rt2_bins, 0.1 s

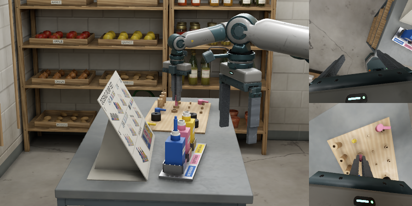R 402 -704 55, -1 0 -100, -54 84 0, 11. L 674 310 254, 0 0 -100, 0 -100 0, 128. Base. Camera 1323 1401 679, -35 -90 -27, -93 36 0

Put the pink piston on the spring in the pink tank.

0 128 128 132 128 128 128 255 128 128 128 128 128 128 0 128 128 128
